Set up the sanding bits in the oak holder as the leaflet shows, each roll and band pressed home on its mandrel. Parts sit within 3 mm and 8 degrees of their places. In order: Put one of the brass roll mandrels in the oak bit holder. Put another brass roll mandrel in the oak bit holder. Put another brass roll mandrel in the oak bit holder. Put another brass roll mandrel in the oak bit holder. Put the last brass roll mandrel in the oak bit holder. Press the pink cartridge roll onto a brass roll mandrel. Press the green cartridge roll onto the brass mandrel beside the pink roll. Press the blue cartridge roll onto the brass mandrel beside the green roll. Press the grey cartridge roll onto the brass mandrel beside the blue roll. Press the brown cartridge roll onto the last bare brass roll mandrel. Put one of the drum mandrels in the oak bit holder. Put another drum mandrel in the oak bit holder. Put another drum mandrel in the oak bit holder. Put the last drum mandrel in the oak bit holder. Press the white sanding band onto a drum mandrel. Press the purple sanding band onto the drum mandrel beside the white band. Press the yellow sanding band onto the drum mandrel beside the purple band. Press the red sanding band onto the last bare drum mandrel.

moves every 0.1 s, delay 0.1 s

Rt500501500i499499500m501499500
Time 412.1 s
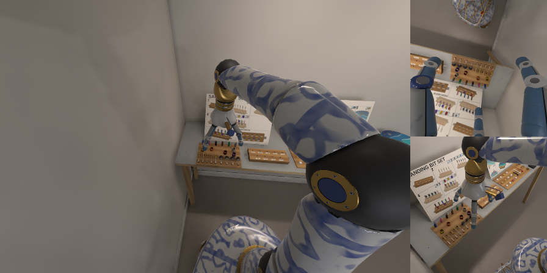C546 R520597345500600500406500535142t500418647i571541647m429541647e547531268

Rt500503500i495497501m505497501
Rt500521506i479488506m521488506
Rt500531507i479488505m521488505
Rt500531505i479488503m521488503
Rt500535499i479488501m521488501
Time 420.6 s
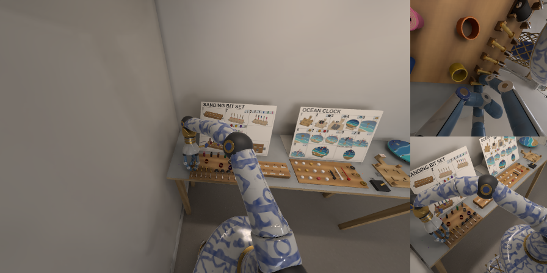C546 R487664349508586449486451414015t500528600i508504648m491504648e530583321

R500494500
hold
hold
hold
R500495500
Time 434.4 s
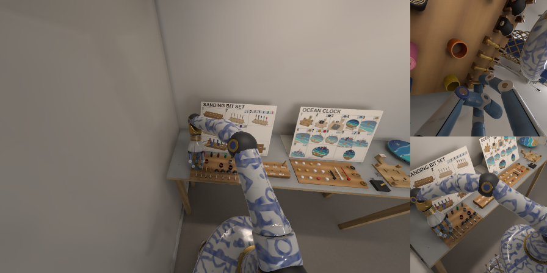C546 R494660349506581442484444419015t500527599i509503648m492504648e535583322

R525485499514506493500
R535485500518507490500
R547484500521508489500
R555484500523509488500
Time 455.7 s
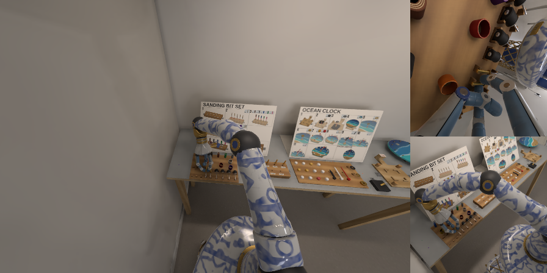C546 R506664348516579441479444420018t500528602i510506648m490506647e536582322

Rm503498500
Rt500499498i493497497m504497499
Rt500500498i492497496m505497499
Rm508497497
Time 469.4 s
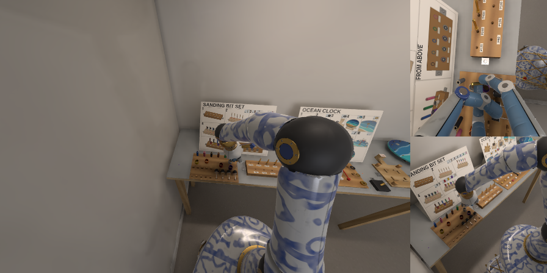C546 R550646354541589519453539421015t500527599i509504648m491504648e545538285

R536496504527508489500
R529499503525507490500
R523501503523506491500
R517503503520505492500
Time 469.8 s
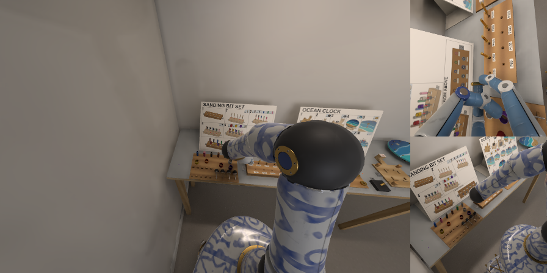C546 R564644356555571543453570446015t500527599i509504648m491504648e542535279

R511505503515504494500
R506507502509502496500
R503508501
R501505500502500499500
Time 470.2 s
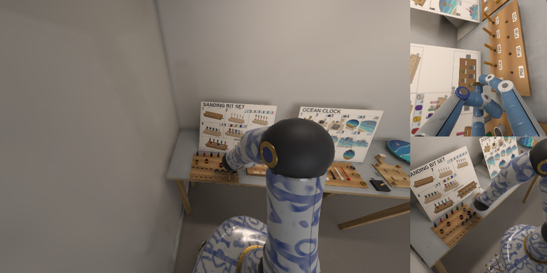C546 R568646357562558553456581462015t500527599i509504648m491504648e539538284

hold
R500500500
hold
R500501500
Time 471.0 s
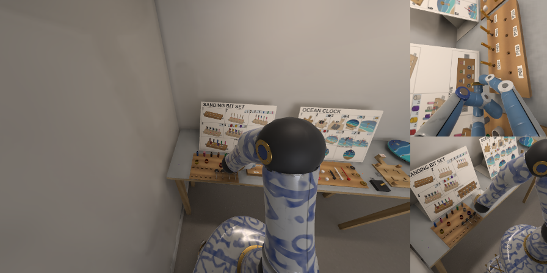C546 R568648357562558553455582463015t500527599i509504648m491504648e538540286

R500506500
R500506500
R500505500
R500505500
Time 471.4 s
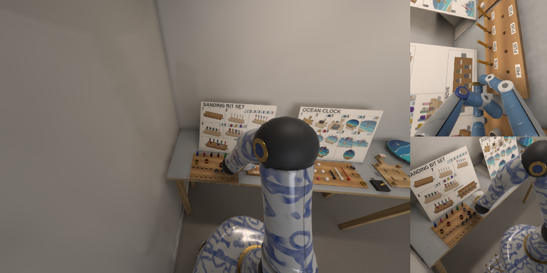C546 R568651356561558553455581463015t500527599i509504648m491504648e537541288

R500506500
R500506500
R500505500
R500504499
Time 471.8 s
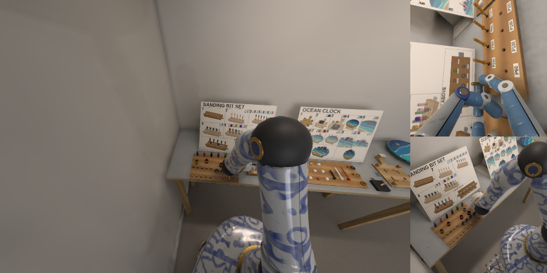C546 R568653356561558553455581463015t500527599i509504648m491504648e537542290

hold
R500501500
hold
hold
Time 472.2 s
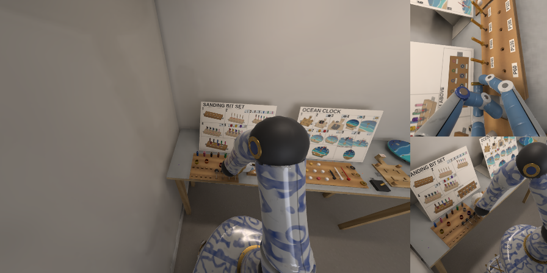C546 R568654356561558553455581463015t500527599i509504648m491504648e537543291

Rt500500499i504502500m496502500
hold
Rt500500501i503503500m497503500
Ri504503500m496503500
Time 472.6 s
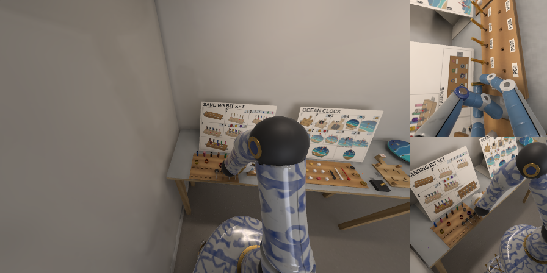C546 R568654356561558553455581463019t500528598i512505647m488505648e537543291

Rt500500501i503503500
Rt500499498m498502499
Rt500499499
Rt500499498i500501499
Rt500500499
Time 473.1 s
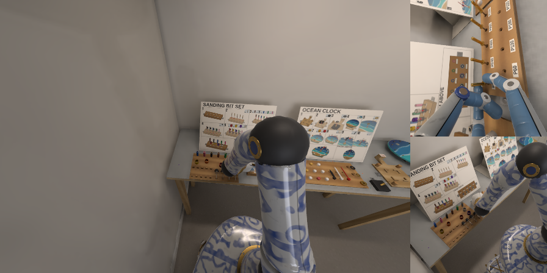C546 R568654356561558553455581463024t500526598i514508647m485508647e537543291

hold
Rt500500501
Rt500501501i501500500
R500499499t500501502
R497497497t500501502
R494495495t500501502
R490491492t500500502
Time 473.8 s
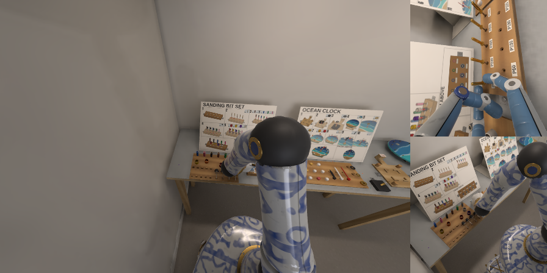C546 R567653356561558554455581463025t500528600i515509646m485508647e536543290

R489487490t500500502
R492486492
R496489496
R499494500
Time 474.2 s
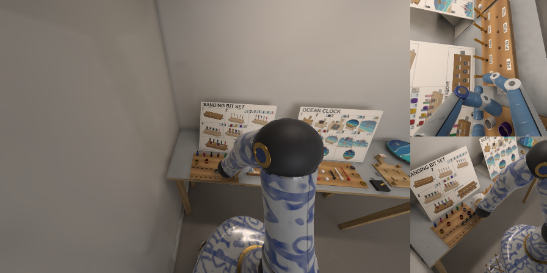C546 R564648352561558554455581463025t500528602i515509646m485508647e536539285

hold
hold
hold
R497498501500501501500t500469538i501501500m499501500
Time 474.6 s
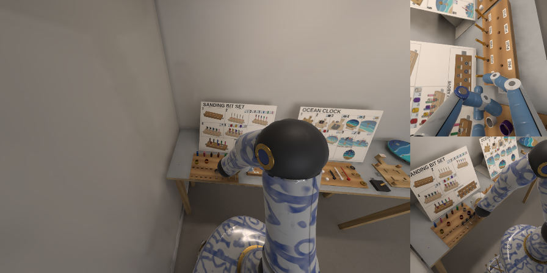C546 R564648352561558553455581463026t500528602i515509646m485508647e537539284

R492497503500503502500t500457543
R487496505499507505500t500461532m499501500
R483496506499510509500t500478511
R478496508499514513500t500491503
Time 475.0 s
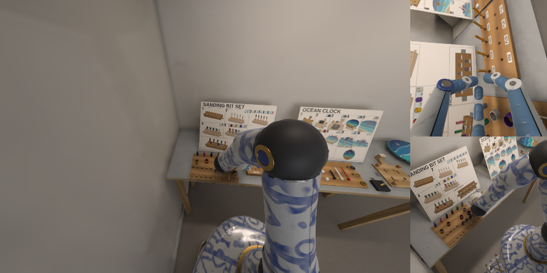C546 R560646354562562549448579466017t500487644i516509646m484509647e536538283

R473496511499518515500
R466497513499520516500
R462497514499520518500
R459498515499520519500
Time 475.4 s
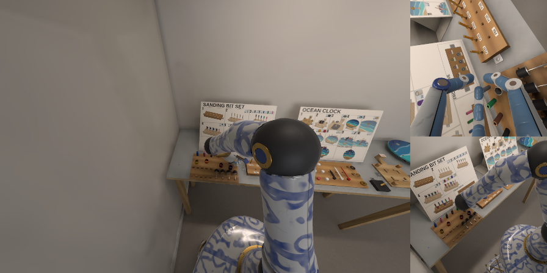C546 R547645358558575533426565482021t500482646i516509646m484509647e536540285

R458499516498520518500
R458500516498520518500
R458501516499521518500
R460502516499521518500
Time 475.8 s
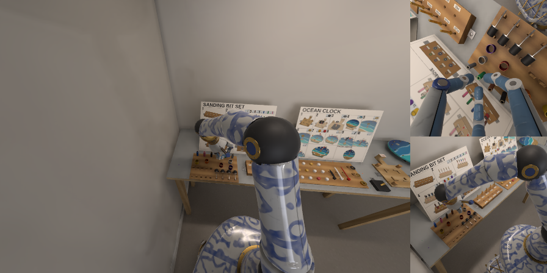C546 R529645364543589516410543506021t500481646i516509646m484509647e535545293

R462503515499521518500
R466504514499521519500
R469505512499520518500
R476506510499519517500
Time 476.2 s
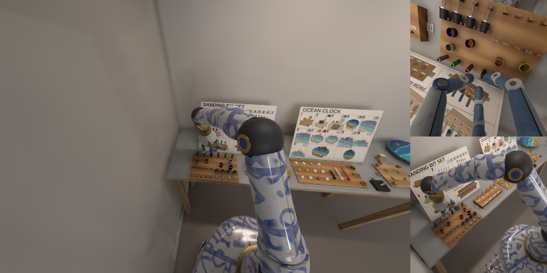C546 R512647369522598504408519534021t500481646i516509646m484509647e534552301

R482507508500517515500
R488507505500514512500
R492508503500510509500
R496509502500505505500
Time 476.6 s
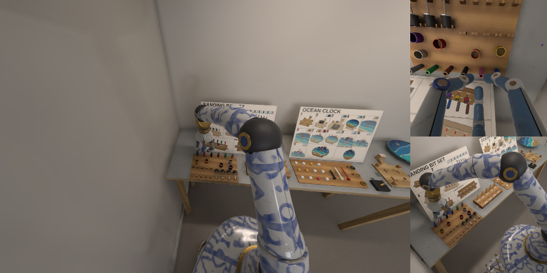C546 R504650372503600500416503554021t500481646i516509646m484509647e536555305

R499510501500502502500
R500507500
hold
hold
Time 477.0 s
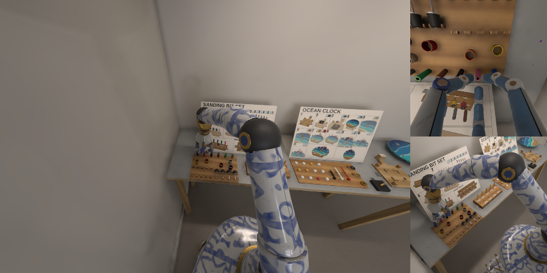C546 R503653373500600500417500556021t500481646i516509646m484509647e537557307

hold
R501504500
R501508500
R501511500
R500511500
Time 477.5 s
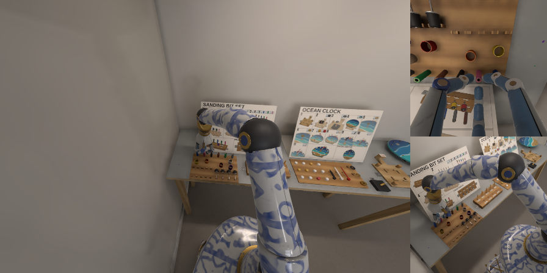C546 R503655373500600500417500556021t500481646i516509646m484509647e537557307

R500510500
R500507500
hold
R500501500
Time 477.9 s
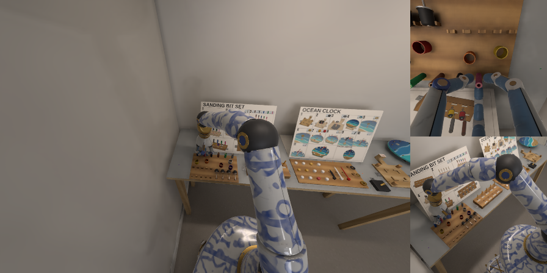C546 R503659373500600500417500556021t500481646i516509646m484509647e536559308

hold
hold
Rt500502500i498499500m503498500
Rt500504500i496498500m504497500
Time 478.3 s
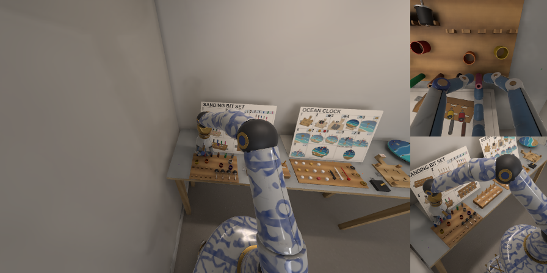C546 R503660373500600500417500556021t500482646i516509646m484509647e536559308

Ri496498500m505497500
Rt500504501i496497500m505497500
Rt500504501i496497500m505497500
Rt500505500i496497500m505497500
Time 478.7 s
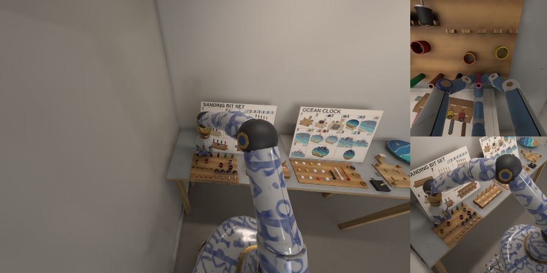C546 R503659373500600500417500556011t500486647i512507647m489506647e536559308

Rt500503498i496498498m504498497
Rt500505496i492496495m508495494
Rt500506496i491495494m509495494
hold
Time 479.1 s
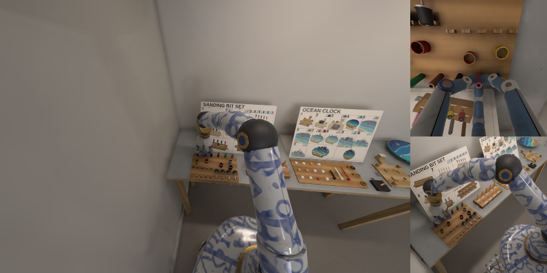C546 R503659373500600500417500556008t500487646i511507647m491505646e536559308

Rm507496496
Ri493495496
hold
R500498500
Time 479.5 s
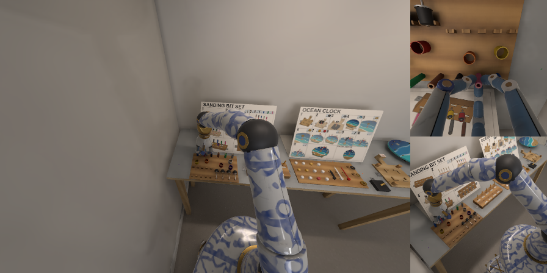C546 R503660373500600500417500556008t500487646i511507646m491505646e536559308

R500494500
R501489500
R503481499
R508474498
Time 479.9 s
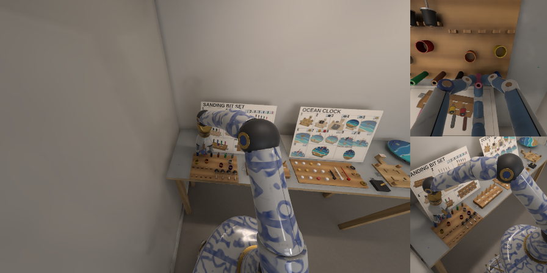C546 R504656373500600500417500556008t500487646i511506646m491505646e537558308

R521471496
R535473494
R548476492
R557479490
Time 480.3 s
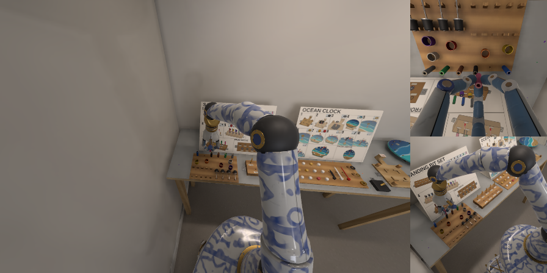C546 R514645371500600501417500556008t500487646i511506646m491505646e542551302

R562482489
R564485489
R565488489
R564490489
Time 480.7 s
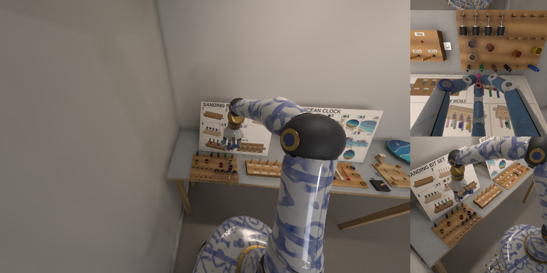C546 R540638366500600500417499556008t500487646i511506646m491505646e553543293

R564491489
R565493488
R566495488i493494496m507497496
R566496489
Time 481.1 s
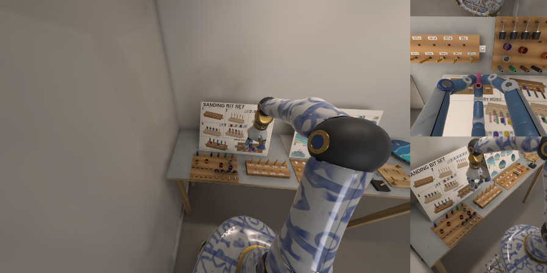C546 R568634361499600500417499556008t500487646i511506646m491505646e562540287

R565497489
R564499489
R562502489
R556505490
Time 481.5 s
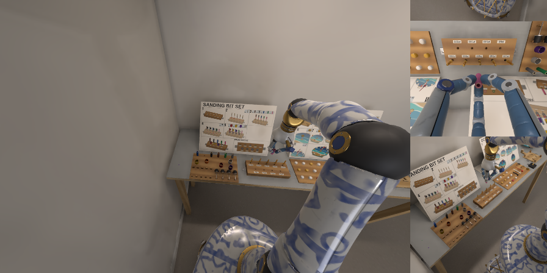C546 R595633357499600500417500556008t500487646i511506646m491505646e571541285

R544507492
R532509494
R518510497
R507510499
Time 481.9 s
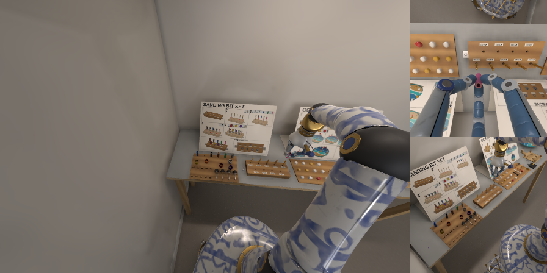C546 R612637354499600499418500557008t500487646i511506646m491505646e579544286

R501506500
R500502500
R500500500501500500500m506496497
hold
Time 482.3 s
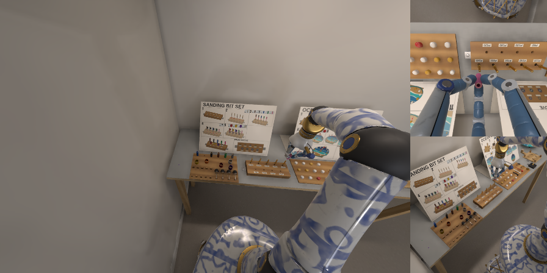C546 R613639354500600500417500556008t500487646i511506646m491505646e580545286

hold
hold
R499502499497501500500
R498504499495501500500
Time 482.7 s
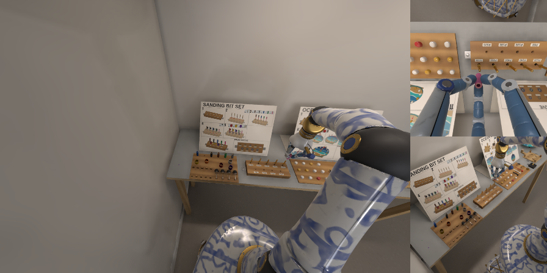C546 R613639354500600500418500557008t500487646i511506646m491505646e580545286

R497505500495500499500
R498504499496500499500
R499504499
R500506500
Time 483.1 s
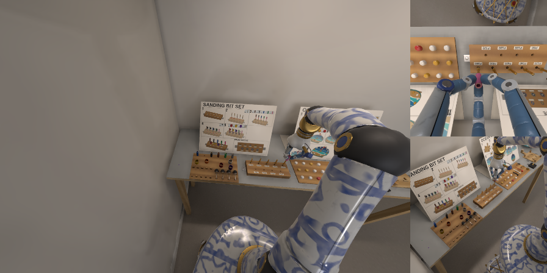C546 R612641353500600493418504557008t500487646i511506646m491505646e580547289

R500506500
R500505500
R501505500
R501506500
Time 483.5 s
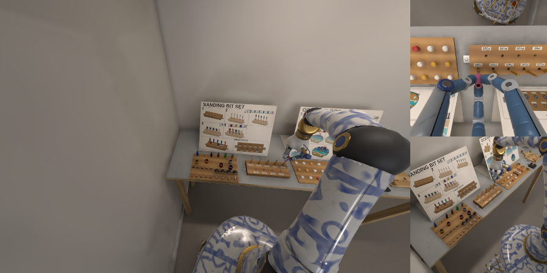C546 R612643353500600493418504557008t500487646i511506646m491505646e581548290

R501506500
R500506500
R500505501
R500505501
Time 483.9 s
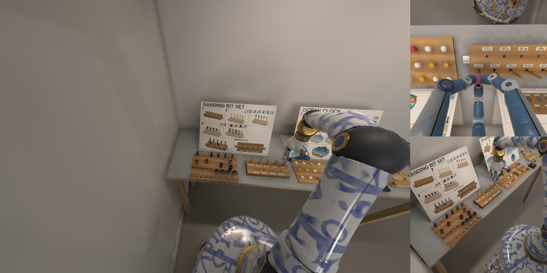C546 R612646353500600493418504557008t500487646i511506646m491505646e581548291

R500506500
R500506500
R500506500
R500505500
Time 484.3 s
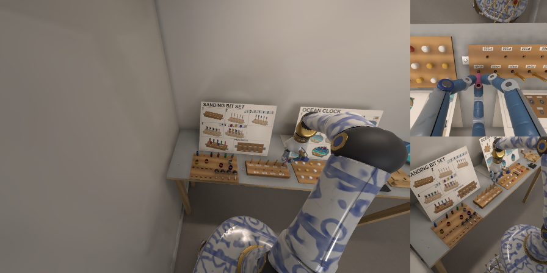C546 R612649354500600493418504557008t500487646i511506646m491505646e582549292

R500505500
R500506500
R500505500
Ri492495495m505496497
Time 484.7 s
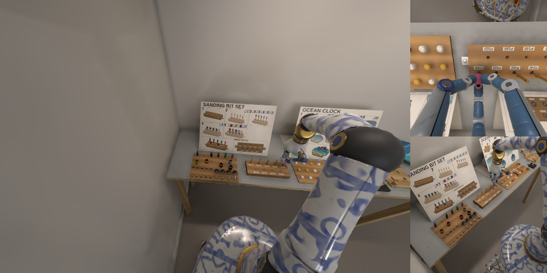C546 R613651354501600493418504557008t500487646i511506646m491505646e582550292

hold
hold
R500502499500500501500t500504498i495497498m503498499
Rt500501500i499500500m501500500
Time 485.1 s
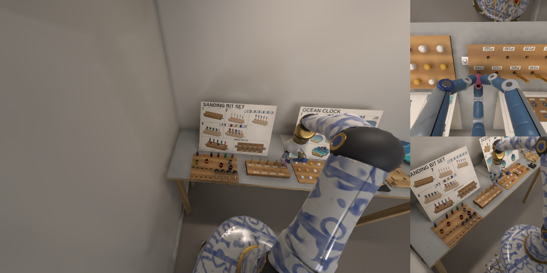C546 R613651354501600493418504557008t500487646i511506646m491505646e582550292

R500501500t500499500i501500500m499501500
Rt500498500i501500500m499501500
R500499500t500498500i502501500m498501500
R500498499t500497500i502501500m498501500
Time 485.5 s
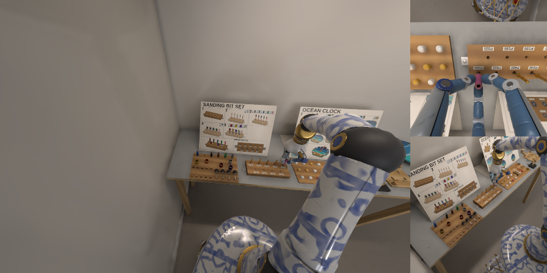C546 R612651354500600493418504557012t500485646i513507646m489506646e582550292

R500494500t500497500i503502500m497502500
R499490500m496503500
R496485501
R490482502m497502500
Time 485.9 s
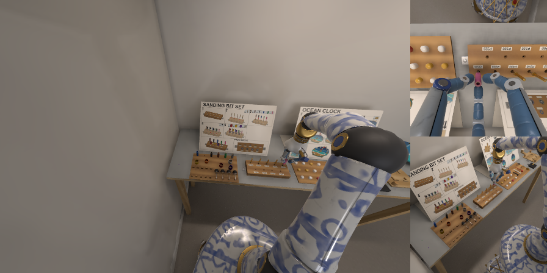C546 R612648353500600493418504557019t500482647i515509646m486508646e582549291

R477482505501500500500
R465484508
R453486510501500500500
R444489512
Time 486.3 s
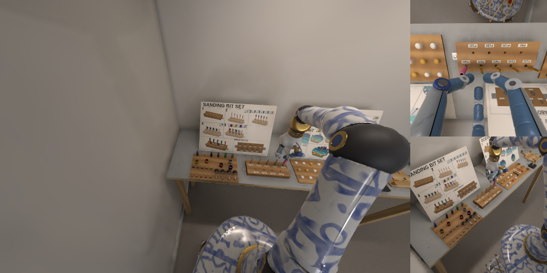C546 R601641356500600495418503557021t500482646i516509646m484509646e577546289

R439493513501500500500
R438498513
R439502513501500501500
R439505514501499501500
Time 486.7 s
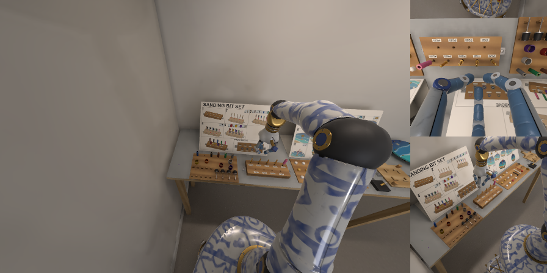C546 R576639361501600496418503557021t500482646i516509646m484509646e567543290

R439508514
R440512513502500500500
R444516511
R450518510502500501500
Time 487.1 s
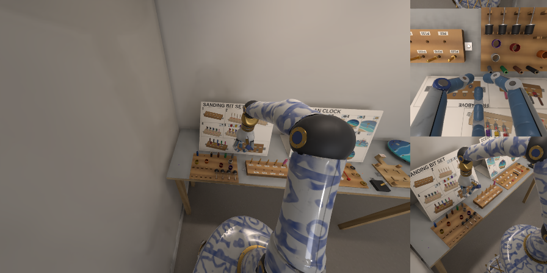C546 R550643367501600498418502557021t500482646i516509646m484509646e559544294

R462520509
R473519506e486509511
R486516503
R495512501
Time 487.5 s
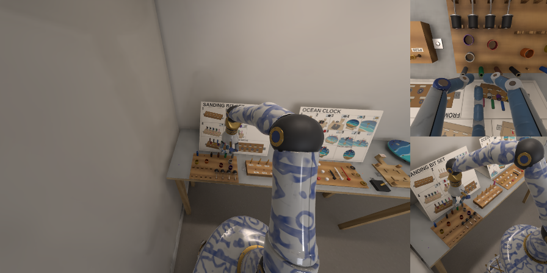C546 R535651370500600499418501557021t500482646i516509646m484509646e552549300

R500506500501500500500
hold
hold
hold
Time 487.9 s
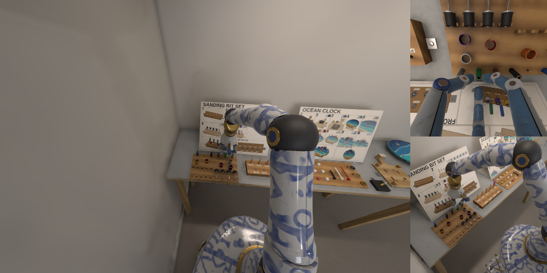C546 R535653370500600500418500557021t500482646i516509646m484509646e550550302

R500504500
R500509499500500501500
R500512499
R500511499
R500509499
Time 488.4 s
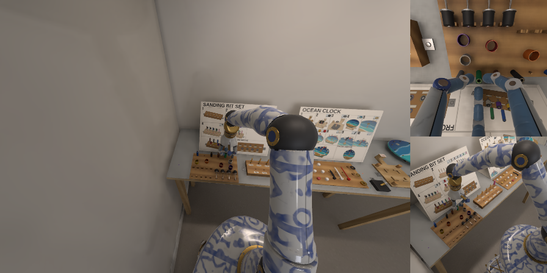C546 R535656370500600500418500557021t500482646i516509646m484509646e551551303

R500506500
R500503500
R500501500
hold
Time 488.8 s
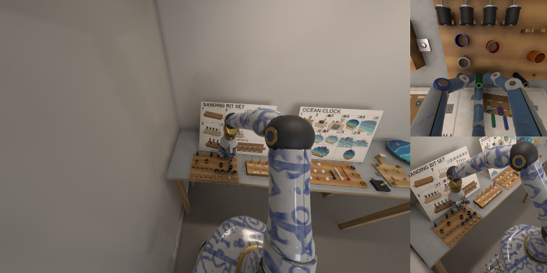C546 R535659370500600500418500557021t500482646i516509646m484509646e551552304

hold
Rt500505500i496498500m504498500
hold
Rt500505500i496498500m504498500
Rt500505500i496498500m504498500
